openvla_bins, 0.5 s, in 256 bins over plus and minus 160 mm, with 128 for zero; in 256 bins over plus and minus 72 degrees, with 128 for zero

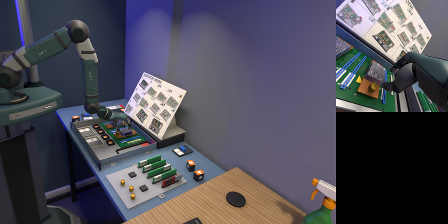R -246 98 1292, 20 84 51, 89 -37 26, 23, tips 16 20 124, 15 74 125, 6 43 74. Base. Camera 1548, 9 -91 -40

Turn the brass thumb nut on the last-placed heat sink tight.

108 137 137 128 125 127 63 128 128 128 128 128 128 128 128 128 128 128 128
